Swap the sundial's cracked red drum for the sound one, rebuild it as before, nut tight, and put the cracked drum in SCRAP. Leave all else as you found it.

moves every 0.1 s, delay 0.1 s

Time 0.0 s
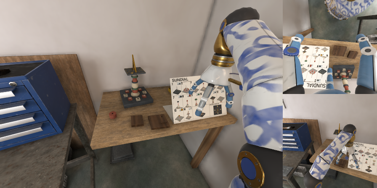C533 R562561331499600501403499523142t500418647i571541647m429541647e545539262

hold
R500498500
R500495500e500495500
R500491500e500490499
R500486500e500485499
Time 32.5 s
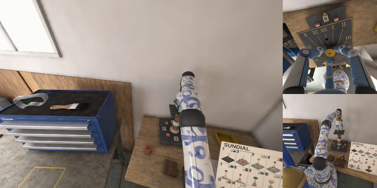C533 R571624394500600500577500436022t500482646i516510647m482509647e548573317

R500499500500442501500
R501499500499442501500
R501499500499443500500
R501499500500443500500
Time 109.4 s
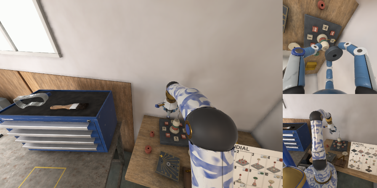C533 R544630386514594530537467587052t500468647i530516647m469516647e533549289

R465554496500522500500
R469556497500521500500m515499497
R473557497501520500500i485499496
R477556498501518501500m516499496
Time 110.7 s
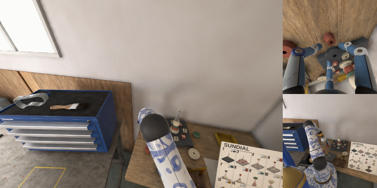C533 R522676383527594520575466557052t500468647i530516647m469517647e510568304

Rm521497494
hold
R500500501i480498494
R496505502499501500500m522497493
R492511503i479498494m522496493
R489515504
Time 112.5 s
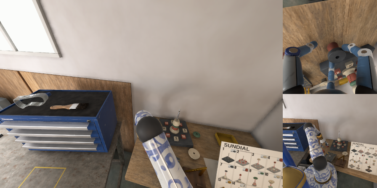C533 R517685384527595518575467557069t500454647i532525645m469526645e506575308

Ri500501500m499501501
Ri501501501m498500501
Ri505499501m494497501
R499498500i506497501m493496501
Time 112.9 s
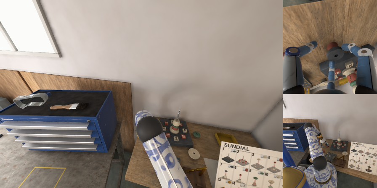C533 R517685384527595518575467557072t500454647i534526646m466526646e506575308

R498494499i506497501
R497488497
R495481496
R503473493500497500500t500497500i503502500m497501500
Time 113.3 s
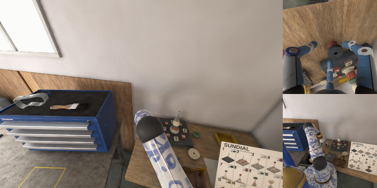C533 R515680383527594519575467557075t500454647i540523647m461523646e506572306

R520465488501491500500
R538463485501485499500
R549466485501481498500m498501500
R555471488501478498500
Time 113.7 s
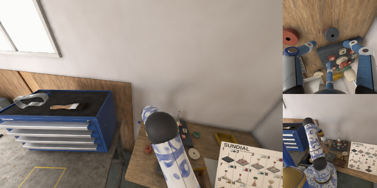C533 R529665378524594526562465570081t500451647i542524647m458524646e517558296

R558474491502475499500
R560476495502475499500
R560478499502476499500
R558482508502477499500
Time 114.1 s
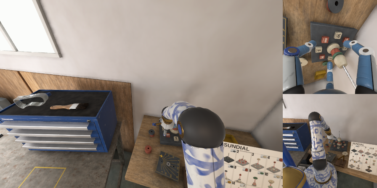C533 R554654376514592536533461586082t500451647i542524647m458524646e538548288

R554488520502479499500
R540495527501485500500
R521501526501491500500
R507503517501495500500
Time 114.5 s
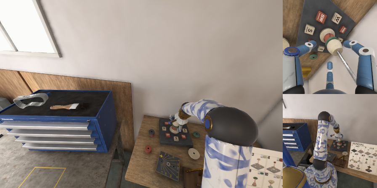C533 R570651386505591540512459591082t500451647i542524647m458524646e552551292

R501502507
hold
R500500500
hold
hold
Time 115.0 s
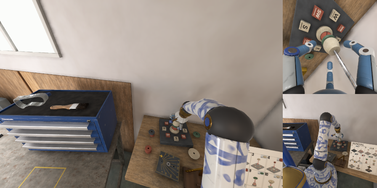C533 R571652388505591541511459590082t500451647i542524647m458524646e554552294

R500509504
R500517508
R501521510
R501519508
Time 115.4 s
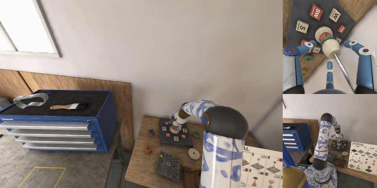C533 R571658390505591541511459591082t500451647i542524647m458524646e555555298

R501512505
hold
hold
R500500500500499500500t500503500i498498500m502499500
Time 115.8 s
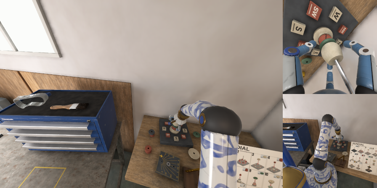C533 R571661392505591541511458590082t500451647i542524647m458524646e555557300

Rt500505500i496497500m504497500
hold
Rt500505500i496498500m504498500
Rt500505500i495498500m504498500
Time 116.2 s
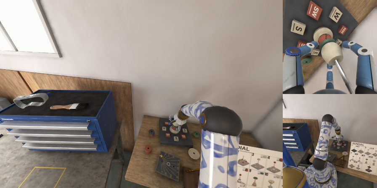C533 R571661392504591541510458590073t500456647i538522647m461522646e555557300

Rt500505500i495498500m504498500
Rt500506500i496497500m504498500
Rt500506500i496497500m504498500
Rt500506500i496497500m504498500
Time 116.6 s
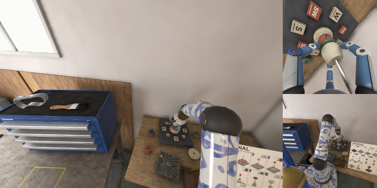C533 R571661392504591541510458590061t500463647i534519647m465520647e555557300

Rt500506500i495498500m504498500
Rt500506500i499500500m504498500
Rt500506500m501500500
Rt500506500m499500500
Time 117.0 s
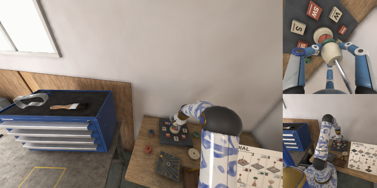C533 R571661392504591541510458590054t500470647i532518647m468519647e555557300

Rt500506498i491495498m508495498
Rt500516493i476486490m523486491
Rt500526487i464479481m536480482
Rt500529485i462479478m538479479
hold
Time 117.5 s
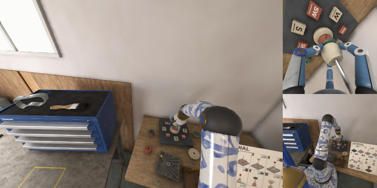C533 R571661392504591541510458590049t500473646i530516646m469517646e555557300

hold
Rt500527486
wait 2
R500497500
R500493500
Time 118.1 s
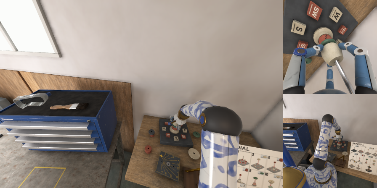C533 R571661392504591541510458590049t500473646i530516646m469518646e555557300

R500484500
R501474500i462481479
R501461499
R501453499
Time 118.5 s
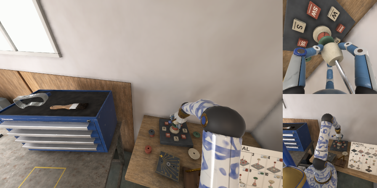C533 R571653392504591541510458590049t500473646i530516646m469518646e554554296

R501448499
R501448499
R501452498
R502456498i461482478
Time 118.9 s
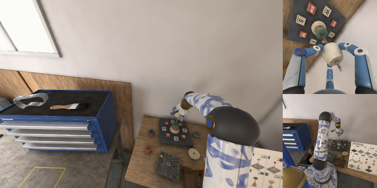C533 R571632392504591542510458590048t500473646i530517646m469518646e553549289

R502464499
R502470498500501499500t500526487m538480479
R501473499
R498474500500501500500
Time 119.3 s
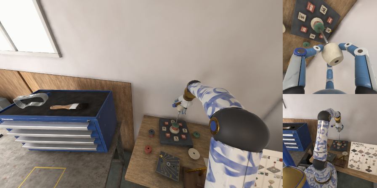C533 R572618391505591541510458590048t500474645i529518646m469518646e552547286

R483482505500502500500
R467496512500504500500
R456515516500507500500
R454531516500509500500
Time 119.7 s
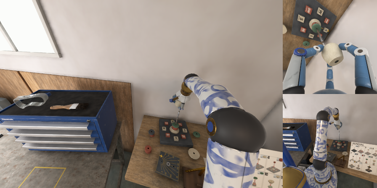C533 R562613395507591541514459590048t500474645i529518646m469518646e547549289

R455541515500511500500
R458545514501512500500
R462547513501512500500
R464550512501512500500m539482478
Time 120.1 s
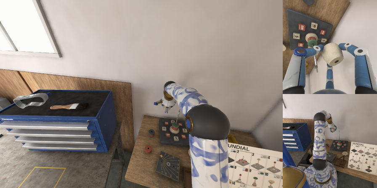C533 R544631401513591539529459586048t500474645i529518646m469518646e537555299

R466552512501512500500
R468554511501512500500
R472554509500512500500
R474555509500511500500
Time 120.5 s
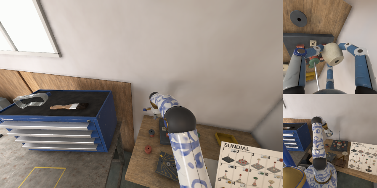C533 R530654406520591536544459580048t500474645i530517646m469519646e525567310

R476556508501510500500
R479553507501508500500
R484541505501505500500
R491527503501503500500
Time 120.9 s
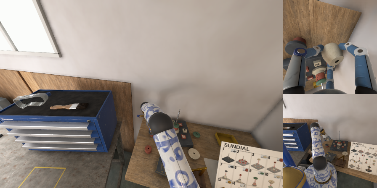C533 R520678409525591532555459573048t500474645i530517646m469519646e515583318

R496512501
Ri461483478
hold
hold
hold
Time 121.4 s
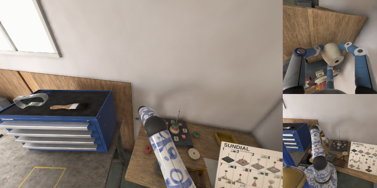C533 R518683410526591533556458572048t500474645i530518646m469519646e514586319

R500506500501500500500
R500512500503499500500
R500513500t500525488
R500510500501500500500t500519492i469485486m531485486
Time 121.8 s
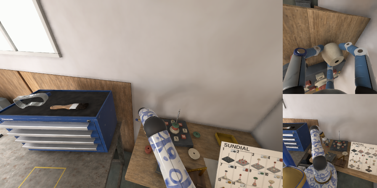C533 R518687410525590535555457571048t500474645i530518646m469519646e513587319

R501505500499500501500t500507498i488495497m511495497
R500501500498500502500t500499500i500501500m500500501
Rt500499500i501501500m499501500
R500499500498500501500t500498500i501501500m499501500
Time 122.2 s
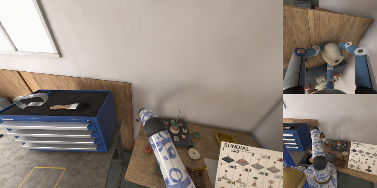C533 R518688410524591534556459572053t500472646i532519647m467520647e514588320

R500499500497500502500t500498499i501501499m499501499
R501499500497500502500t500493500i504502500m496502500
R501499500497500502500t500483500i509505500m491505500
R500499500497500502500t500479500i511506500m489506500
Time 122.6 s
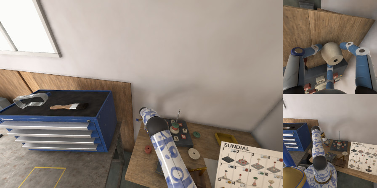C533 R518688410522593530557463573063t500465646i535521647m464522647e517589321

R501499500497500502500t500483501i507504500m492504500
R500500499497500502500t500486501m497501500
R500501499498500502500t500490501m500499500
R500502500498500502500t500491501
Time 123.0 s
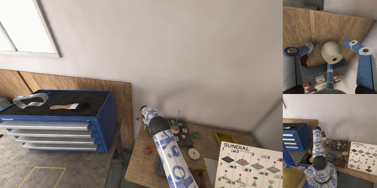C533 R519687410519595526558468575082t500452646i542525647m457525647e519589322

R500502500498500502500
R500502500498500501500
R500501499498500501500
hold
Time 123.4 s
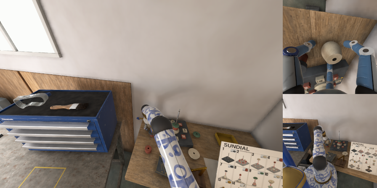C533 R519687410516596523559472576084t500448647i542525647m457525647e521590323

R500501500499500501500
Rt500498500
Rt500499500
R499501500500500500500t500501500
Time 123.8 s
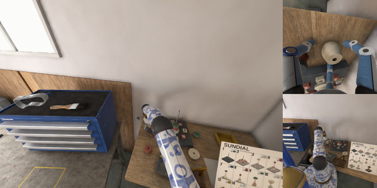C533 R519687410515596522559473576085t500447647i542525647m457525647e522591324

hold
Rt500502500
R500499500t500502500
R499493498t500503500
R498485496
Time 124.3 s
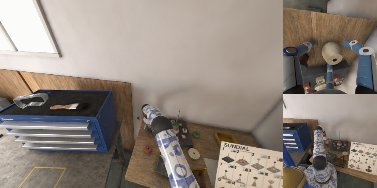C533 R518687410515596522559474576084t500449647i542525647m457525647e522590323

R496473494
R498465490t500501500
R510463481500496500500
R524466471500492499500
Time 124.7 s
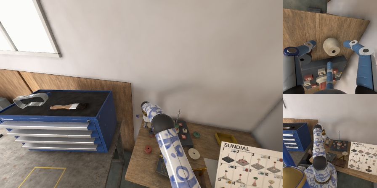C533 R518675406515596522558473577083t500450647i542525647m457525647e523578317

R537471466501488499500
R545477464501486499500
R549482465500484499500
R551485467500483499500
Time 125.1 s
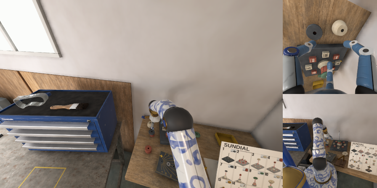C533 R534664392512595527543470585082t500451647i542525647m457525647e535559304

R554488471501484499500
R557490476501484499500
R557495488500486499500
R553500501500488499500
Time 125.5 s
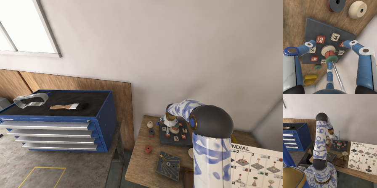C533 R557659381506595532521467592082t500451647i542525647m457525647e551552295

R537504512500492499500
R520505515500495500500
R507503510
hold
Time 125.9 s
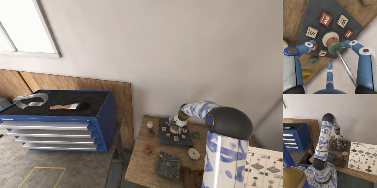C533 R570660385503595532510467594082t500451647i542525647m457525647e558556298

R500500500
hold
hold
hold
R499509503501500499500
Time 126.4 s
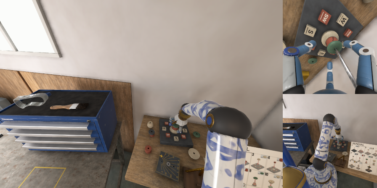C533 R570660385503594533510467594082t500451647i542525647m457525647e558556298

R499518507
R500522508
R501520507
R500512504
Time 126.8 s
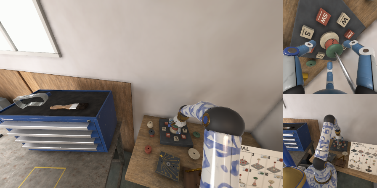C533 R570668388504594533510467594082t500451647i542525647m457525647e559560303

hold
hold
Rt500503500i498498500m502499500
Rt500508500i493496500m507496500
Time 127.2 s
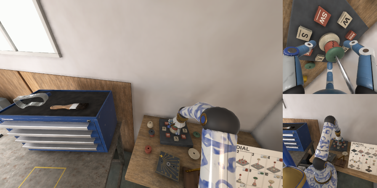C533 R570669389504594533510466594082t500451647i542524647m457524647e559561304

Rt500512500i490494500m510494500
Rt500507500i494497500m507496500
Rt500504499i494497499m506497499
Rt500508498i489494497m511494497
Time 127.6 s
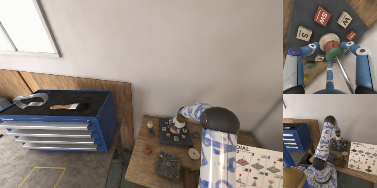C533 R570669389504594533510466594064t500461647i535520647m465520647e559561304

Rt500512497i483490495m517491495
Rt500511497m517491495
Ri484492495
R500500498t500493503i498501501m503500501
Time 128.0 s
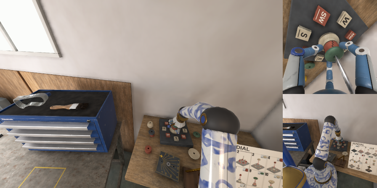C533 R570669389504594534510466594053t500473643i533517646m466518646e559561304

Rt500491503m504500500
Ri497502501
Ri495500500m506499500
Rm507498499
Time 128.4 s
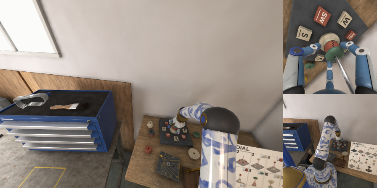C533 R570669389504594534510466594061t500464646i534520647m465519647e559561304

Ri494498499
Rm508498499
Ri493498499m509497499
Ri492497498
R500498499m510497498
R500494499i491497498
R500484500i491497498m511496498
